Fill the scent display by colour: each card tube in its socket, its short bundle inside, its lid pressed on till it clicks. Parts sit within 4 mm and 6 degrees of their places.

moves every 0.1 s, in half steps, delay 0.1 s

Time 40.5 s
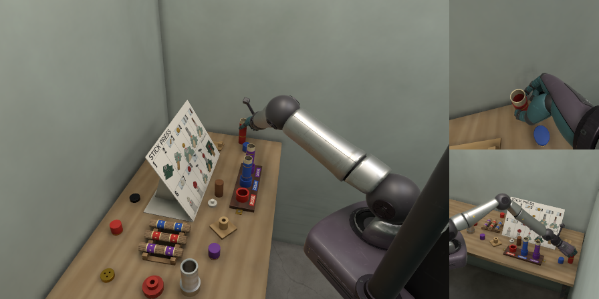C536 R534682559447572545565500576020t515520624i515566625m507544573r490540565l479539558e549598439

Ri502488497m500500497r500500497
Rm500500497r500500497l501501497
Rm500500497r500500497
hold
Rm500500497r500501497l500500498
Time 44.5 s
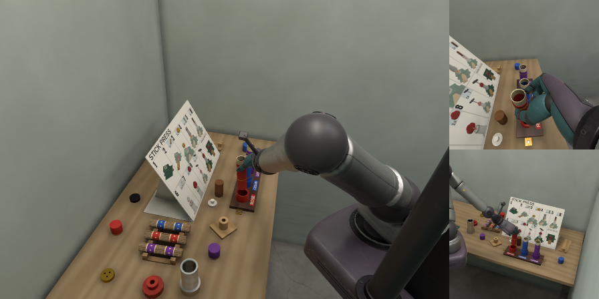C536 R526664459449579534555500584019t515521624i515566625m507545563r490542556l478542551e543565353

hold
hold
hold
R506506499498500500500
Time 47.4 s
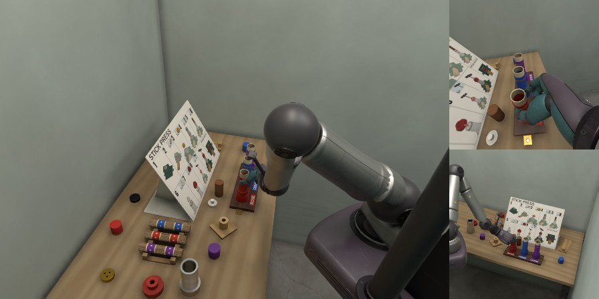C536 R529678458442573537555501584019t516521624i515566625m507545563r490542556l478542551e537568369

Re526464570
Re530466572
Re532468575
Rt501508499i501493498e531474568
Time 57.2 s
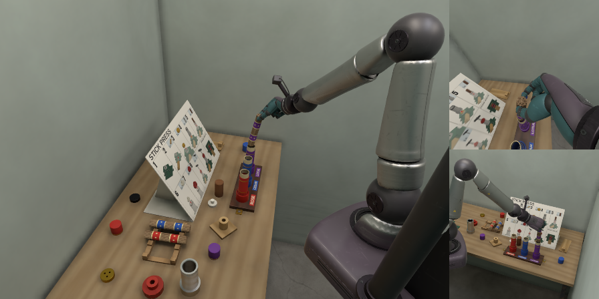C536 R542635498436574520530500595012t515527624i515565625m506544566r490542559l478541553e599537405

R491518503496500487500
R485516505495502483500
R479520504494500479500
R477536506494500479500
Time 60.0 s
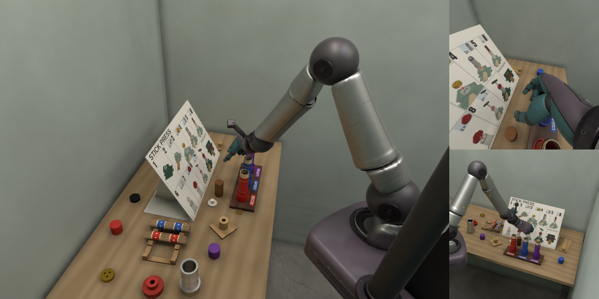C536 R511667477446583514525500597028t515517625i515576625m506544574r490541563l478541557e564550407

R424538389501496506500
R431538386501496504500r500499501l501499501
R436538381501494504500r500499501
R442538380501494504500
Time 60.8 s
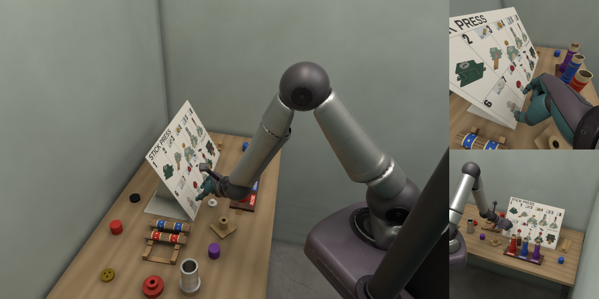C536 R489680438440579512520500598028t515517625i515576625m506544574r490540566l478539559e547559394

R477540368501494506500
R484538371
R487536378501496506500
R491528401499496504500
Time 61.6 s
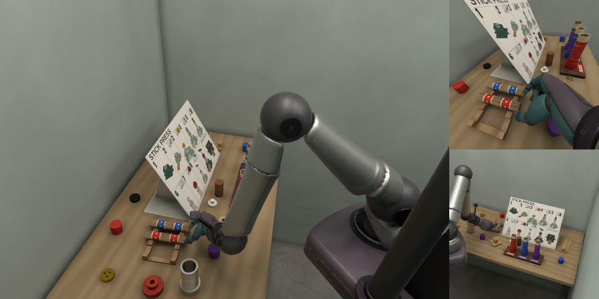C536 R483690405437577510516500599028t515517625i515576625m506544574r490541566l479539560e537568379

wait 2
R498506500t500503500i500498500
R494514501t500507499i500494499m500500498r500500498l500500498
R487528502500498502500t500503500i500498500m500500501r500499500l500500499
R483540503t500506499i500494499m500500499r500500498l500500499
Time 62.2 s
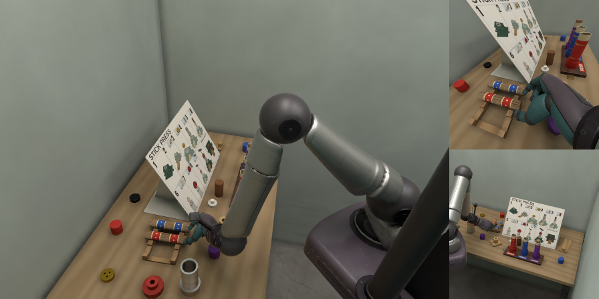C536 R482691405437577510516500599024t515520625i515574625m506544573r490541566l479539559e536569379

R487540504t500501500i500499500m500500501r500500501l500500501
R491532503t500505499i500495499m500500498r500500499l500500499
R498518500t500501500i500499500m500500501r500500501l500500501
Rt500498501i500501501
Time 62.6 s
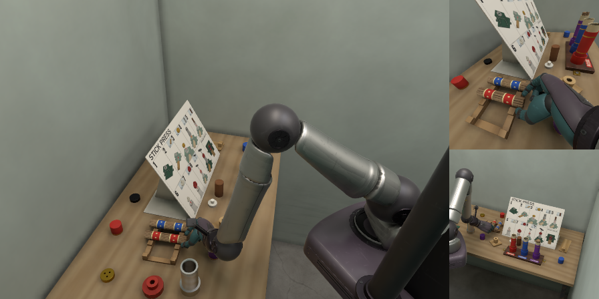C536 R480698405436577509515501599018t515524624i515570625m506543573r490540565l478539559e532575379

Rt500497501
hold
hold
Rt500507500i500494500
hold
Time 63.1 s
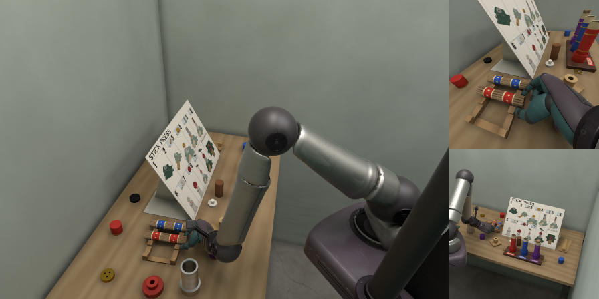C536 R479699405436576509515501599020t515523625i515571626m506543574r490540566l478539560e531576379

Rt500506500i500494500
Rt500501499i500498499
Rt500505498i500494498m500500499r500500499l501500499
Rt500507498i500493498m500500497r500500497l501500497
R502496500
R502484500500500498500i501494499m500500497r500500497l500500497
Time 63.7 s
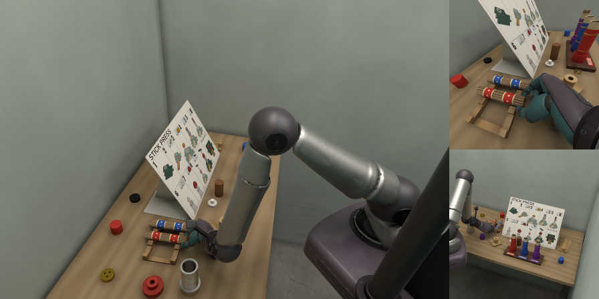C536 R479699405436577509515501599012t515528624i515566625m506544573r490540565l479539558e531576379

R500466500501500496500t501506499m500500497r500500497
R496432501499500492500m500500497l500501498
R489402502500500490500
R481378503498500487500m500500498r500501498l500501498
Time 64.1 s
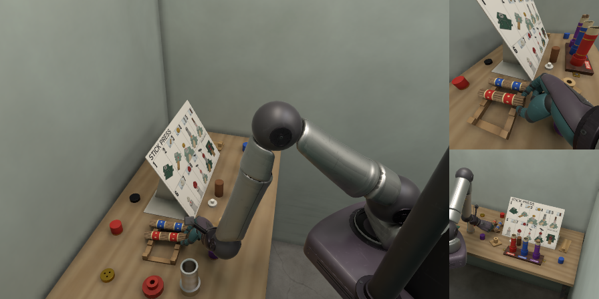C536 R479694405438578509515500599012t515528624i515566625m507544569r490540561l479539555e534572380

R473368503498500486500
R458366507498500486500
R448372509498500486500
R459380525498500489500e555452520
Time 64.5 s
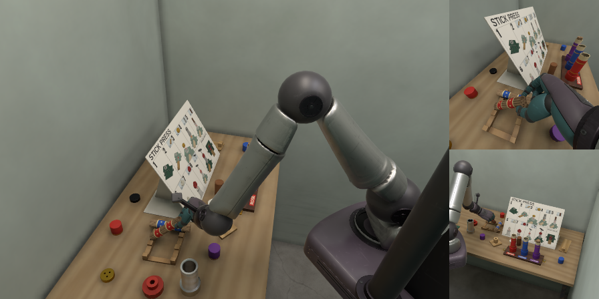C536 R475674406444583509515500599012t515528624i515566625m507544567r490541559l478540553e546557383

R483390540497500491500e558454518
R529410556500500498500
R570430565501500504500
R599444572503500507500
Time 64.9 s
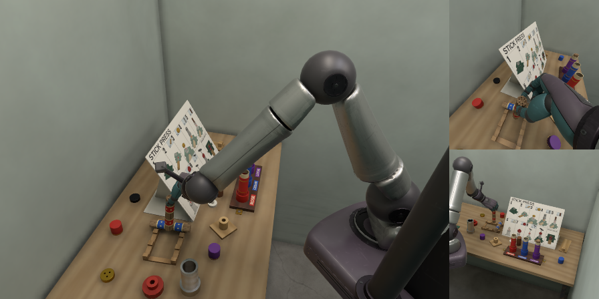C536 R471655412449585508515500599012t515528624i515566625m507544567r490541559l478540553e556549386

R611450574503502509500
R613452575503502509500
R613454573501502508500
R613454573501502508500
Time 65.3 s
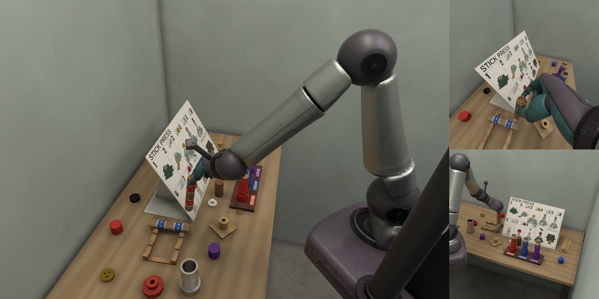C536 R487646424445583509516499599012t515528624i515566625m507544567r490541559l478540553e572540387

R613454573501502508500
R613454573503502509500
R613454573503502509500
R613456575503502509500
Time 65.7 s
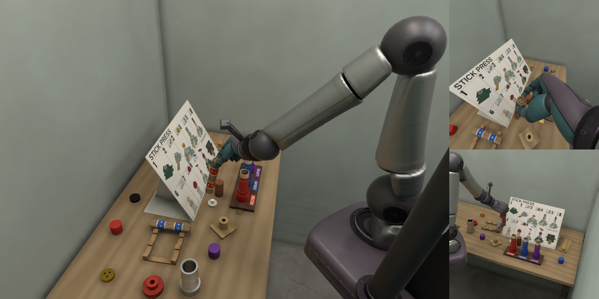C536 R505639436441580510517500599012t515528624i515566625m507544567r490541559l478540553e590534385

R613458575501502508500
R611464572501502508500
R604472569500502510500
R584488553
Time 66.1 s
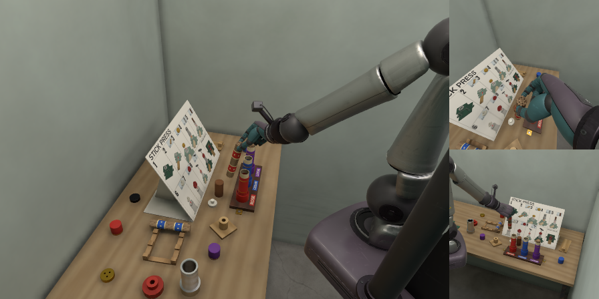C536 R524632449437577511517500598012t515528624i515566625m507544567r490541559l478540553e605532379

R559502537501502504500
R531508518
R515506509
hold
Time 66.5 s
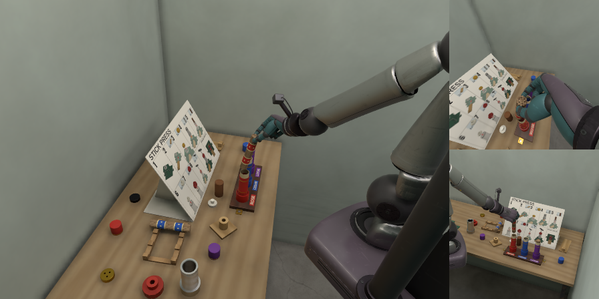C536 R535630456435575512518500598012t515528624i515566625m507544567r490541559l478540553e608532377

R504500501500500502500
hold
hold
hold
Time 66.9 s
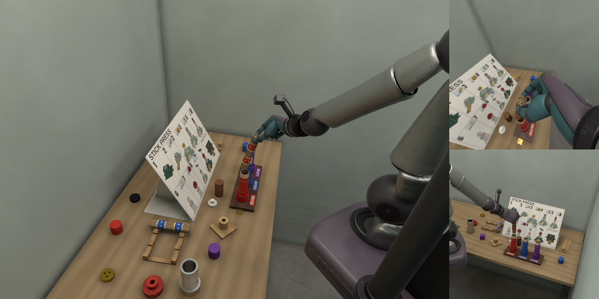C536 R535631457434574512518500598012t515528624i515566625m507544567r490541559l478540553e608532377

hold
R498504500501500496500
R496510501500500490500
R494520501500500488500
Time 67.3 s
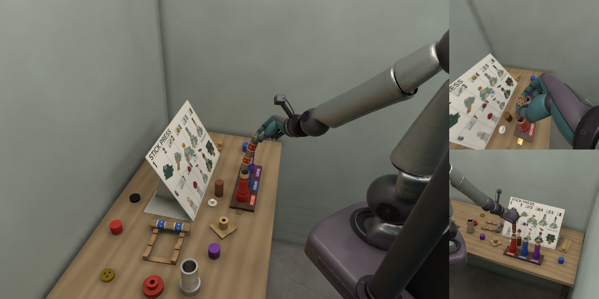C536 R535631457435575512519500598012t515528624i515566625m507544567r490541559l478540553e607532378

R496528499500500486500
R496530499500500488500
R494526501498500487500
R487520504497500481500
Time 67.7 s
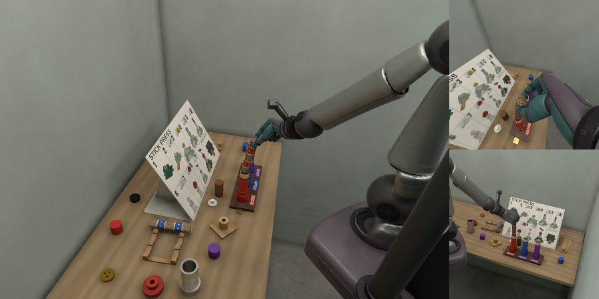C536 R534635457440579512518498598012t515528624i515566625m507544567r490541559l478540553e604532380

R477516506496502475500
R471526505495500473500
R471544503495500473500t499506499r500501499
R480570500496498479500
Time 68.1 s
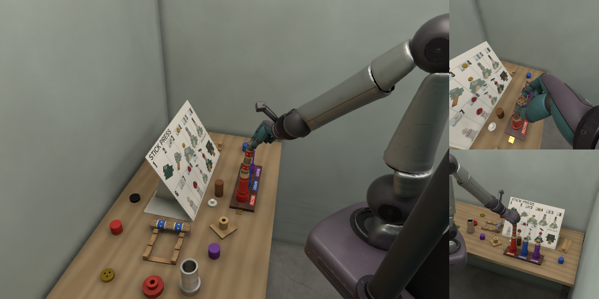C536 R531639458450586511519498598012t515528624i515566625m507544567r490541559l478540553e598533383

R490592500
R498604500499500496500
R502604500
R502588498e427536554
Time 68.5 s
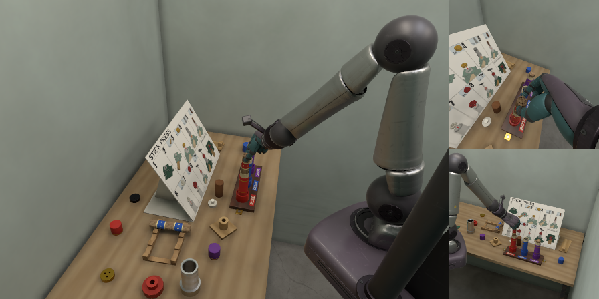C536 R529653458459591509518498598012t514528625i515566626m507544567r490542559l478540553e585536391

R503564496
R503538496
hold
Rt502506499
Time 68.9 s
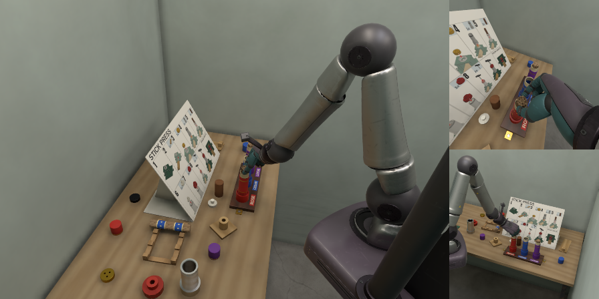C536 R528666458459591509518498598012t514528625i515566626m507544567r490542559l478540553e575541399

hold
hold
R502498500t500504499i500496499
R504494501t500501500i500499500
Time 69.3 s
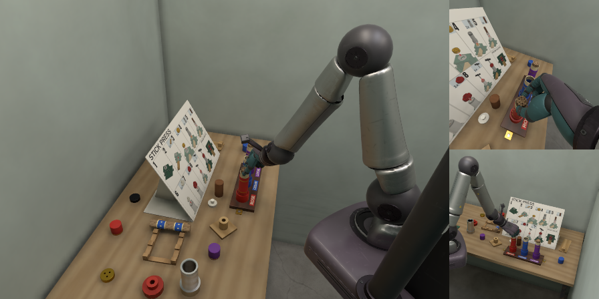C536 R528666458459591509518498598012t515528625i515566626m507544567r490542559l478540553e575542400

R502482500t499499500i500501500
R499472496500500502500t499497500i500503500
R476478473501498506500t500494500i500505500
R454494449502498511500t500490500i500510500m500500502r500500502l500500502
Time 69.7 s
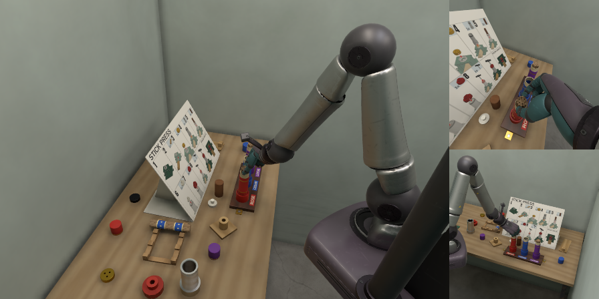C536 R528664458458590509518499598014t514526625i515568626m507544567r490542559l478540553e576541398

R433518429502498513500t501492500i500507500r500500504l500500503
R423538419502500514500m500500506l500500503
R417552416502500514500r500500503l500500503
R417558416503498515500m500500504
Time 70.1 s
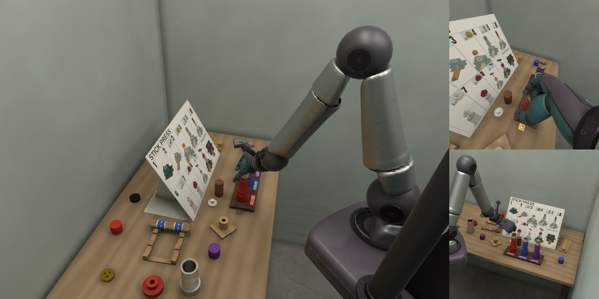C536 R516667446452587510518499598028t515517625i515576626m507543571r490542562l478540556e568544397

R419562417502498514500r500500502
R419562419502498514500l501500501
R421564419502498514500r500499501
R421564419502498514500r500499501l500499501
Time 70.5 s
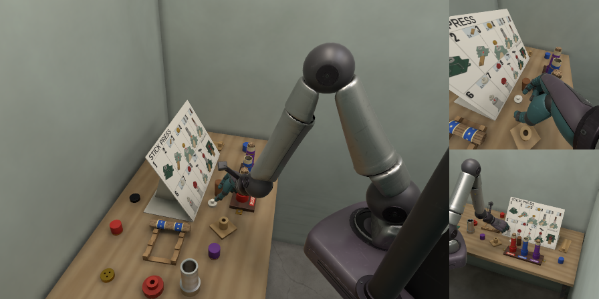C536 R504676435446583510517499599028t515517625i515576626m507543574r490542564l478540558e556551398

R425562420500498514500l500499501
R430556427500498514500r500499501
R445544442500498510500
R463530459501498508500
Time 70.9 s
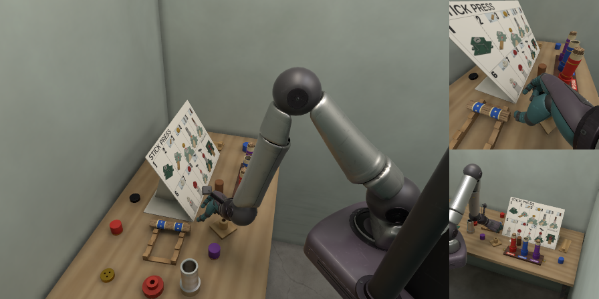C536 R490686422439579510516500599028t515517625i515576626m507543574r490541565l478539559e543563395

R480516476
hold
hold
hold
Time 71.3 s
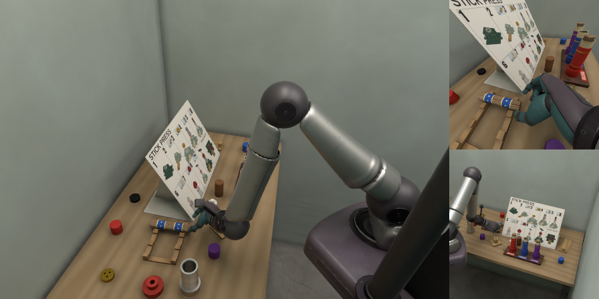C536 R485690416436577510515500599028t515517625i515576626m507543574r490540566l478539559e538569393

hold
R500506502t500503499i500497499e495506493
R495514503t500507499i500493499m500500498r500500498l501500498
R487528504500498500500t500502500i500498500m499500500r499500500l501500500
R483538503t500505500i500495500m500500499r500500499l500500499
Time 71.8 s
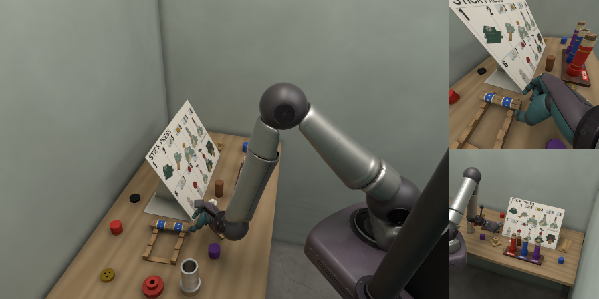C536 R484691417436577510515500599024t515520624i515573625m507544573r490540565l479539559e537570392

R485538503t500501500i500499500m500500501r500500501l500500501
R493532503t500505499i500495499m500500499r500501499l500500499
Rt500499500i500501500m500500502r500500501l500500501
Rt500499500
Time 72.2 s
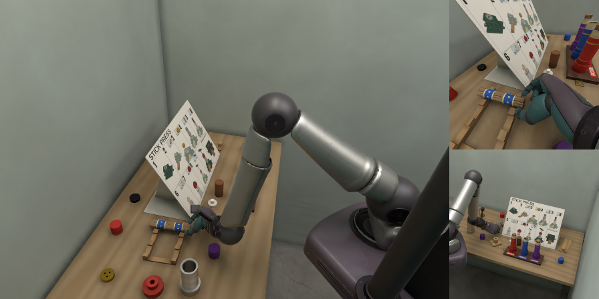C536 R481698417436577509514500599017t515524624i515569625m506543573r490540565l479539558e533576393

hold
hold
Rt500504500i500496500
hold
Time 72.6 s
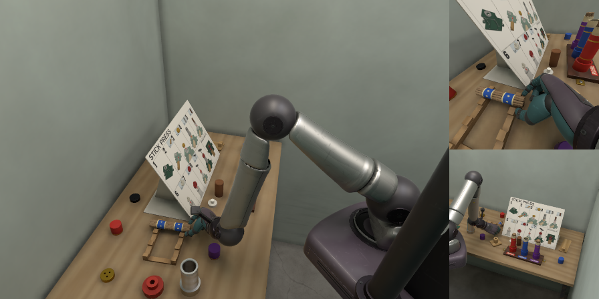C536 R481699417436577509514500599020t515523624i515571625m506543575r490540566l478539559e533576393

Ri500496500
Rt500503500i500496500
Rt500503500i500496500
Rt500500501i500498500
Rt500502499i500497499m500500499r500500499
